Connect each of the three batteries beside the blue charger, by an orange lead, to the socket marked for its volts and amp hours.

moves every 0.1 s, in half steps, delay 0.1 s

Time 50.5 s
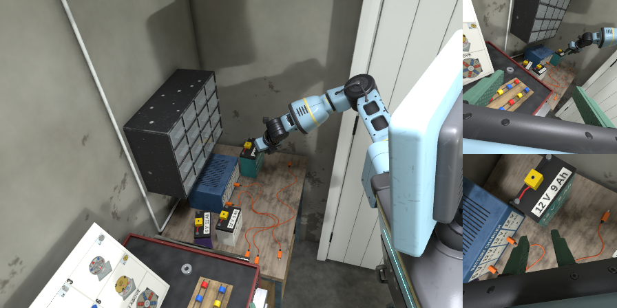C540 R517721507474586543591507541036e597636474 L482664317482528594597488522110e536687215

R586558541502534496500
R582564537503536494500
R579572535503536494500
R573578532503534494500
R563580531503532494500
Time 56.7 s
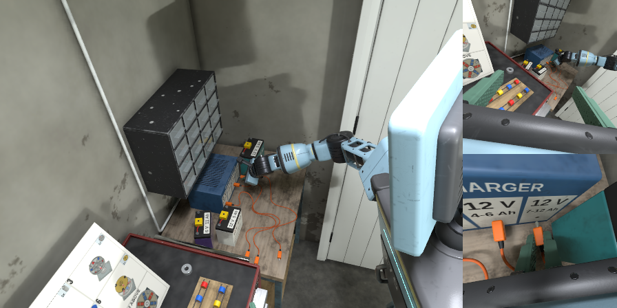C540 R495757507461577551529458586013e587687467 L482664317482528594597488522110e536686215

R500500500
R500498504
R497498506
R498498504
hold
hold
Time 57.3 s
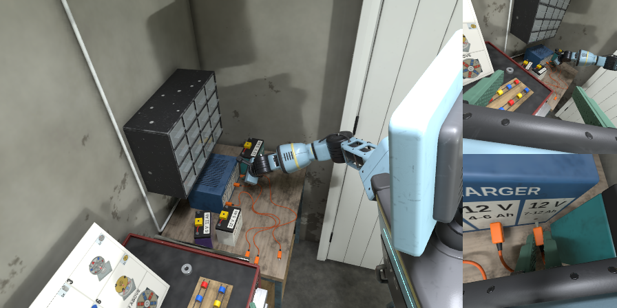C540 R495757508461577551529458586013e586687467 L482664317482528594597488522110e536687215

R498500502
R494500503
R490500503
R489500505
R487500507
R483500508
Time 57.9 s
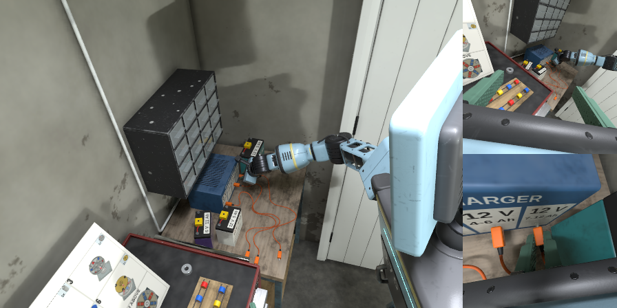C540 R493757508462577551529458586013e585687466 L482664317482528594597488522110e536687215

R479500508
R477500510
hold
hold
R491502505
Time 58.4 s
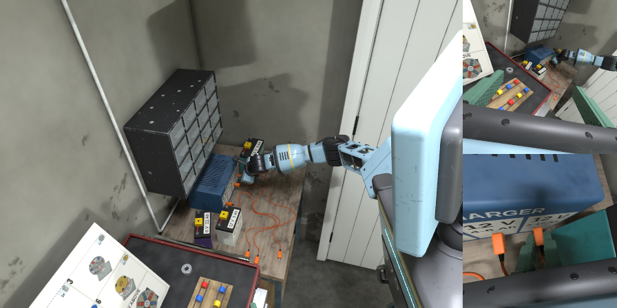C540 R491757509463578551529458586013e582689465 L482664317482528594597488522110e536687215

R498502504
R500502502
hold
hold
R498502502500500500513
